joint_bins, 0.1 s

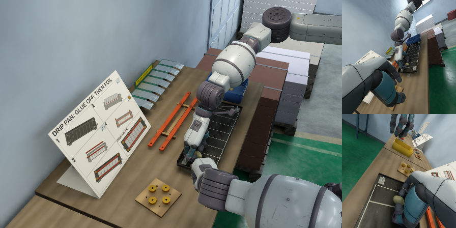R joints 109 6 -108 80 91 -37 -1, 689 278 33, -1 -3 -100, 26 97 -4, 12, tips 24 33 134, 27 76 134, 9 54 91. L joints 38 95 -29 102 135 -49 -66, 582 517 164, 10 -14 -98, -57 81 -17, 34, tips 21 -31 153, 30 -85 155, 6 -85 154. Torso joints 485. Base. Camera 425 1114 962, 31 -71 -64, -92 -40 0

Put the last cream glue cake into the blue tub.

128 128 128 128 128 128 128 0 128 128 128 128 128 128 128 128 126 128 128 128 128 128 128 128 73 128 128 128 128 128 128 128 128 128 128 128 128 128
